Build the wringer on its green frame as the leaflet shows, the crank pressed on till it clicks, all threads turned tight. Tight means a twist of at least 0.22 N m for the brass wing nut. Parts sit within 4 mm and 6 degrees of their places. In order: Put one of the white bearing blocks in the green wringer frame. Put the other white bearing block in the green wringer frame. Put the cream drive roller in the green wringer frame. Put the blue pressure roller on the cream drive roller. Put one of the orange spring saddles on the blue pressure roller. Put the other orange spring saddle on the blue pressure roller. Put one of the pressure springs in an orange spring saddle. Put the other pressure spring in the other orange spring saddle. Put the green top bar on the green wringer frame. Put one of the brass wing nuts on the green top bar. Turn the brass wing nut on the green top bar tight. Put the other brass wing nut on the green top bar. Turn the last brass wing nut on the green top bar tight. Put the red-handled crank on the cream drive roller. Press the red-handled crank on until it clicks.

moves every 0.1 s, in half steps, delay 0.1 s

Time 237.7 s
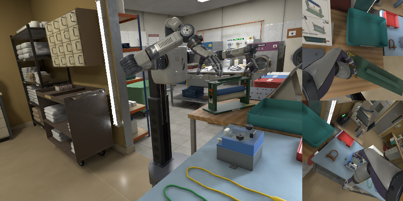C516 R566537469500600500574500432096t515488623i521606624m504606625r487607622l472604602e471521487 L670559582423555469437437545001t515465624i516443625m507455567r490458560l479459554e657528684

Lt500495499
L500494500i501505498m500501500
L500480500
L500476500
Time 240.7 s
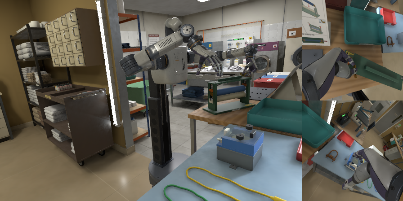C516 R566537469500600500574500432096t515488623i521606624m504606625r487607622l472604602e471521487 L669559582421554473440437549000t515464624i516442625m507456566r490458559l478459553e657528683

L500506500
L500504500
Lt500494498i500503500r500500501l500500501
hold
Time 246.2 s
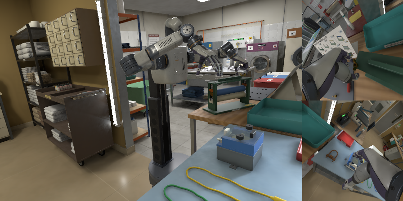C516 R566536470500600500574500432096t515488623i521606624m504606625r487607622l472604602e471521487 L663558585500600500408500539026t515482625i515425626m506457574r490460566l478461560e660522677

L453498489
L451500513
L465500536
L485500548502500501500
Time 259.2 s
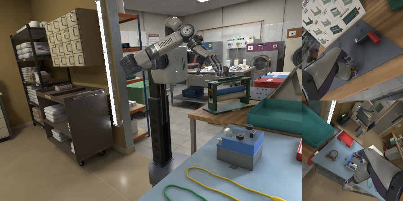C516 R566537469500600500574500432096t515488623i521606624m504606625r487607622l472604602e471520487 L689610666500600499428500569010t515471624i515436626m506457574r491460566l479461560e618517725

Lt500496500i501506500
Lt500496500i501506500
Lt499496500i500506500
Lt499496500i500506499
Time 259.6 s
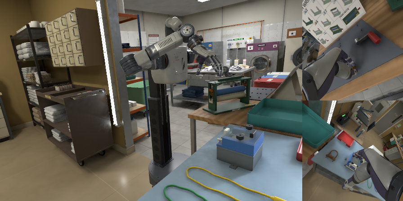C516 R566537469500600500574500432096t515488623i521606624m504606625r487607622l472604602e471520487 L689610666500600499428500569000t515465624i517444626m506457574r491460566l479461560e618517725

Lt500496500
L500498500t500499500
L500488500t501492497i501509497m500500499r499499499l500500499
L500472500t502484494i503517493m500500497r500500497l500500497
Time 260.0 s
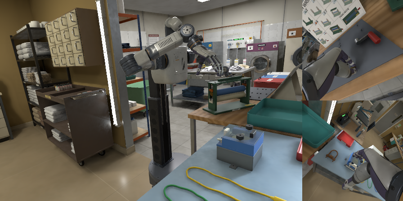C516 R566537469500600500574500432096t515488623i521606624m504606625r487607622l472604602e471520487 L689610666500600499428500569000t515463625i516447626m506457574r491460566l479461560e618517725

L500454500t503479491i504522490
L498446499m500500497r500500497l501500497
L500460500m500500497r500500497l501499497
Lm500500497r500500497
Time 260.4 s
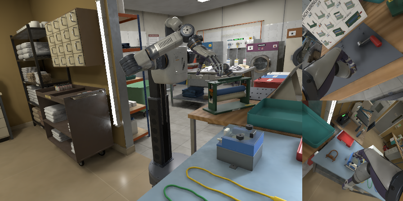C516 R566537469500600500574500432096t515488623i521606624m504606625r487607622l472604602e471520487 L689602667500600499428500569000t515461624i517449625m506457571r491460563l479461557e614516727

Lm500500497r500500497l500500498
Lm500500497r500500497l500500498
hold
L487484486500504500500m500500497r499499498l500499498e493504502
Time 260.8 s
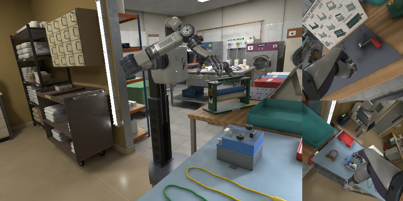C516 R566537469500600500574500432096t515488623i521606624m504606625r487607622l472604602e471520487 L689600666500600499428500569000t515461624i517449625m506456567r491460559l479461554e613515727

L469454462500512500500e481498507
L454432442500520500500e476496510
L450424434502522501500m500499498r500498499l500499499
L447424436502522501500
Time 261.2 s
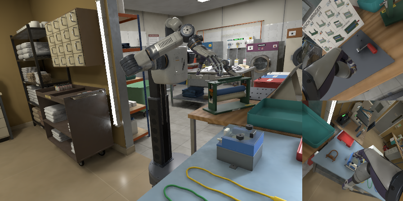C516 R566536470500600500574500432096t515488623i521606624m504606625r487607622l472604602e471521487 L684592660500600499433500574000t515461624i517449625m506456564r490460557l479460552e610515728

L449426436500520500500
L450426434499520502500
L450424434499522502500
L450424434499522502500e516510496
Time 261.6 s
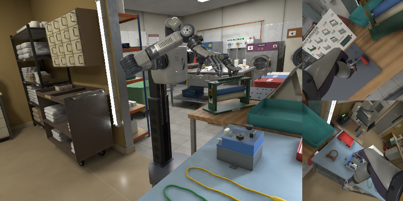C516 R566537469500600500574500432096t515488623i521606624m504606625r487607622l472604602e471521487 L674577647500600500444500583000t515461624i517449625m506455563r490458556l478459551e609514728

L450426434499522502500e525514492
L450426434499520502500e535514487
L449426436500520500500e543512481
L449426436500520500500t504480492r500499499e553516473
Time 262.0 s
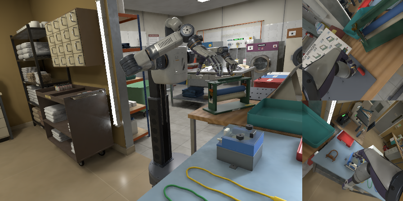C516 R566537469500600500574500432096t515488623i521606624m504606625r487607622l472604602e471521487 L663562634499600500458499591000t515461624i517449625m506455563r490458556l478459551e614516727

L450424434500522500500e563512466
L450424434499522502500e572512456
L450426434499522502500
L448432432499522502500
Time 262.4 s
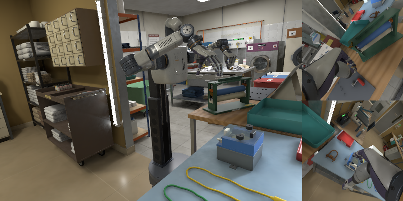C516 R566536469500600500574500432096t515488623i521606624m504606625r487607622l472604602e471521487 L653546621500600501471499596000t515461624i517449625m506455563r490457556l478459551e626518720

L448444432500520500500
L443462428500520500500
L440486423500520500500
L437506420499522502500
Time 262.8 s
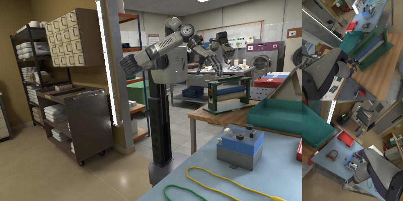C516 R566537470500600500574500432096t515488623i521606624m504606625r487607622l472604602e471521487 L642535607500600501486499599000t515461624i517449625m506455563r490457556l478459551e643520705

L434522417499522502500e557502406
L432530415499522502500e553502398
L434530415500520500500e548506393
L434530415500520500500e541506387
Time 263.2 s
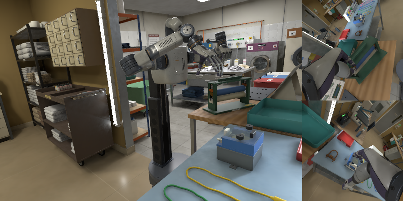C516 R566537469500600500574500432096t515488623i521606624m504606625r487607622l472604602e471521487 L629538590499600501501499600000t515461624i517449625m506455563r490457556l478459551e656521685

L434530417500520500500t505480492
L434530417498520499500
L434532417498520499500
L434530417500522500500
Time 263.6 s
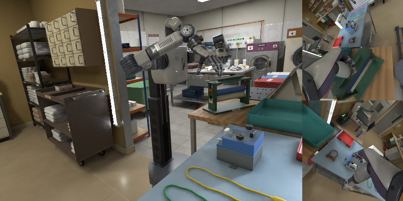C516 R566537469500600500574500432096t515488623i521606624m504606625r487607622l472604602e471521487 L616544573500600502515498599000t515461624i517449625m506455563r490457556l478459551e663523661

L434530417500522500500
L435534420500520500500
L440538425498518499500
L455532444498514501500
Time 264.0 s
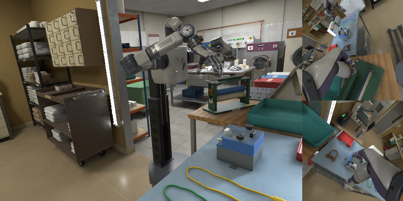C516 R566537469500600500574500432096t515488623i521606624m504606625r487607622l472604602e471521487 L603551556500600502530498595000t515461624i517449625m506455563r490457556l478459551e663526637

L478516473
hold
hold
hold
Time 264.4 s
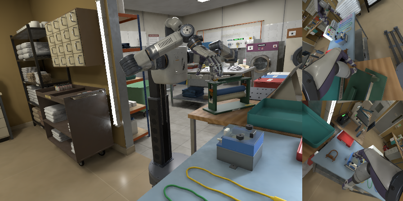C516 R566537469500600500574500432096t515488623i521606624m504606625r487607622l472604602e471521487 L597555548499600502536499593000t515461624i517449625m506455563r490457556l478459551e661529628

hold
hold
L501500498
hold
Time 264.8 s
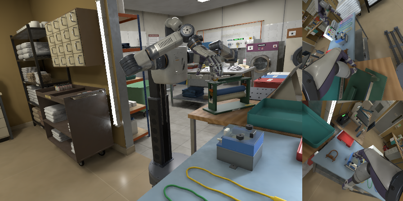C516 R566537469500600500574500432096t515488623i521606624m504606625r487607622l472604602e471521487 L597555549499600501536499593000t515461624i517449625m506455563r490457556l478459551e661529628

hold
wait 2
L502504501
L502510501498498499500
L502512501e504500509
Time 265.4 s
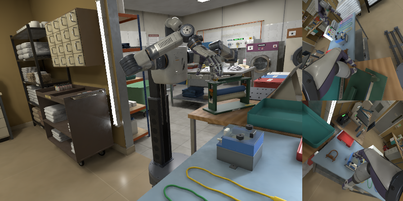C516 R566537469500600500574500432096t515488623i521606624m504606625r487607622l472604602e471521487 L597555549499600501536499593000t515461624i517449625m506455563r490457556l478459551e661529628

L500510500
L500506500
L500506500
L501504498
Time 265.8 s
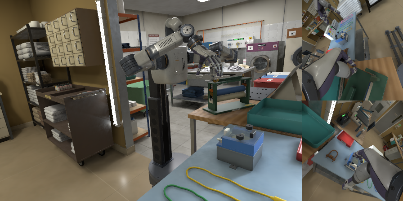C516 R566537470500600500574500432096t515488623i521606624m504606625r487607622l472604602e471521487 L597557549500600500535500594000t515461624i517449625m506455563r490457556l478459551e662529629

L503502497
L504500499
L503500503
L498502506
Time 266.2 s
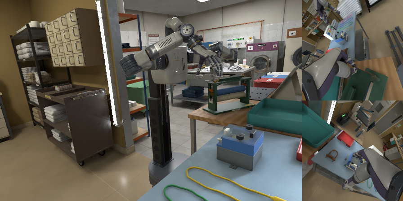C516 R566537470500600500574500432096t515488623i521606624m504606625r487607622l472604602e471521487 L598557548500600500535500594000t517462624i517449625m506455563r490457556l478459551e662529629

L496502505
L494500500
L493500494
L498500493
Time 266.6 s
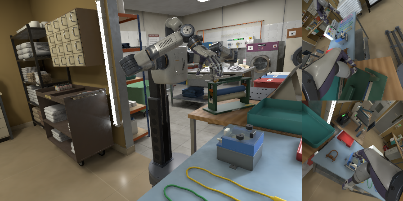C516 R566537469500600500574500432096t515488623i521606624m504606625r487607622l472604602e471521487 L597558549500600500535500594000t516461624i517449625m506455563r490457556l478459551e662529630

L501500496
L502502501
L501504502
L501506502
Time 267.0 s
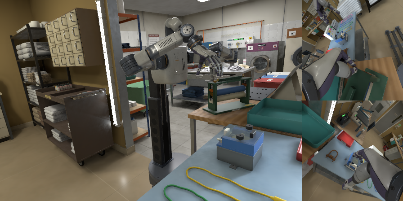C516 R566537470500600500574500432096t515488623i521606624m504606625r487607622l472604602e471521487 L597558548500600500535500594000t517462624i517449625m506455563r490457556l478459551e662530629

L500506500
hold
hold
L496502501
L493502502
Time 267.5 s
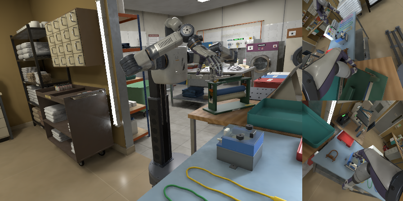C516 R566537470500600500574500432096t515488623i521606624m504606625r487607622l472604602e471521487 L597558549500600500535500594000t517462624i517449625m506455562r490457556l478459551e662530629

L493502502
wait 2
Lt503484494i502515494
Lt501495498i501505498
Lt500501500i500499500
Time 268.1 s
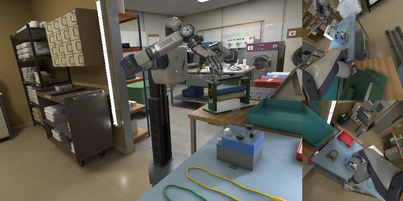C516 R566537469500600500574500432096t515488623i521606624m504606625r487607622l472604602e471521487 L597558549500600500535500594000t515462624i517449626m506455562r490457556l478459551e662530629

Lt500503500i500497500
Lt501505500i500495500
L498500501t501510500i499487499m500501505r500502504l500500503
Lt500508500i499489500m500501504r500501503l500501503
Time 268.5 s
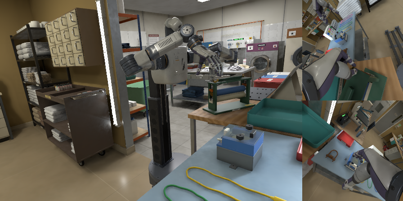C516 R566537469500600500574500432096t515488623i521606624m504606625r487607622l472604602e471521487 L596558549500600500535500594001t516466624i517445625m506455563r490457556l478459551e662530629

Lt500503500i499493500m500501507r500502507l501502506
L500498500t499499500m500500504r500501504
L500486500i499500500l500500503
L500476500m500500502r500500502l500500502
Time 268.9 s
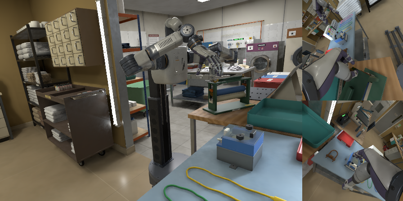C516 R566537469500600500574500432096t515488623i521606624m504606625r487607622l472604602e471521487 L596558549500600500535500594010t515471624i516435625m506457570r490460562l479461557e662530629

L500474500500492500500m500500502l500500502
L500480500500482500500m500500502r500500502
L502488501500472500500m500500502r500500502
L501496502500466500500m500500502
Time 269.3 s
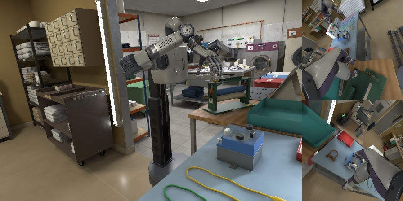C516 R566537469500600500574500432096t515488623i521606624m504606625r487607622l472604602e471521487 L596553549499600500527500596010t515471624i515435625m507457572r490460564l478461559e661527628

L501500502500462500500m500500502
L499500502500462500500
L499500502501462498500
L501500502501460498500
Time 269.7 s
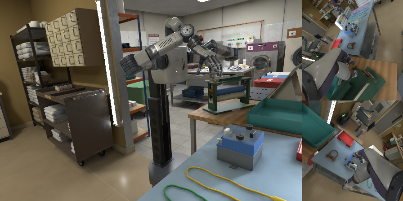C516 R566537470500600500574500432096t515488623i521606624m504606625r487607622l472604602e471521487 L596553550499600500501500600010t515471624i515435625m507457574r490460566l478461559e661524626

L501500502500460500500
L501500502500460500500
L501498502500462500500
L501498502501462498500e486480467
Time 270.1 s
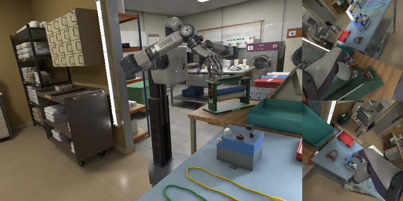C516 R566537469500600500574500432096t515488623i521606624m504606625r487607622l472604602e471521487 L597553550499600500473500596010t515471624i515435625m507457574r490460566l478461559e659522620

L499500502500460500500
L499500502500460500500e484478467
L499500502500460500500e482466468
L501500502501460498500e483452472
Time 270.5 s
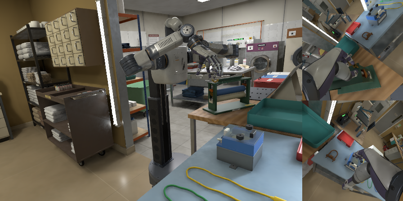C516 R566537469500600500574500432096t515488623i521606624m504606625r487607622l472604602e471521487 L597553551499600500448500585010t515471624i515435625m507457574r490460566l478461559e657518614

L501500502501460498500e480446474
L501500502500460500500e477444477
L499498502500462500500e479446480
L501498502500462500500e473450478
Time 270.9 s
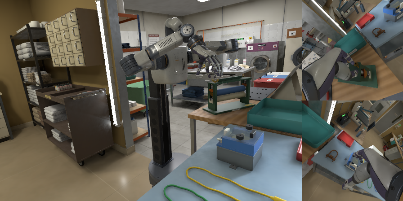C516 R566537469500600500574500432096t515488623i521606624m504606625r487607622l472604602e471521487 L597553551500600500426500568010t515471624i515435625m507457574r490460566l478461559e653508609

L501498502500462500500e472448480
L501500502500460500500e470448481
L501500502500460500500e468450481
L499500502502460501500e467452483
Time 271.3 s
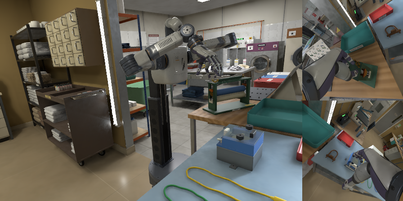C516 R566537469500600500574500432096t515488623i521606624m504606625r487607622l472604602e471521487 L597553552500600499411500545010t515471624i515435625m507457574r490460566l478461559e647497605

L501500502502462501500e467454485
L501500502500462500500e466456487
L501498502500462500500e466456489
L501500502500462500500e467460491
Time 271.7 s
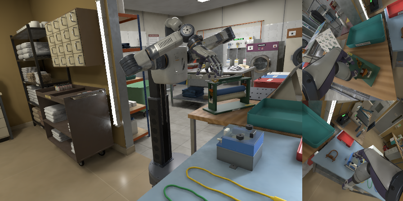C516 R566537469500600500574500432096t515488623i521606624m504606625r487607622l472604602e471521487 L598553552500600500402500519010t515471624i515435625m507457574r490460566l478461559e641488602

L499500502500476500500
hold
hold
hold
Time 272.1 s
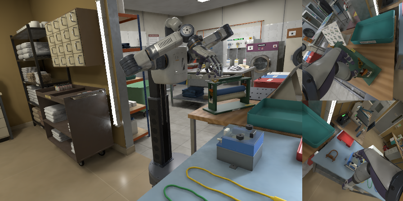C516 R566537469500600500574500432096t515488623i521606624m504606625r487607622l472604602e471521487 L598553552500600500400500505010t515471624i515435625m507457574r490460566l478461559e636483600

hold
L498510501t500507500i500494500e494494498
L497522503t500511500i500490500e490492497
L499526502e490490497
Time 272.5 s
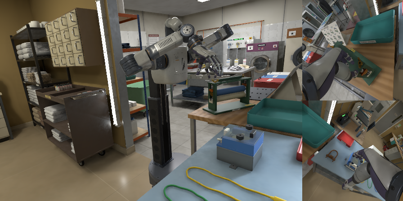C516 R566537469500600500574500432096t515488623i521606624m504606625r487607622l472604602e471521487 L597554553500600500400500505015t515474624i515432625m507457574r490460566l478461559e636483600

L502524499e489492495
L510514480i500498500
L514506462
L503500453
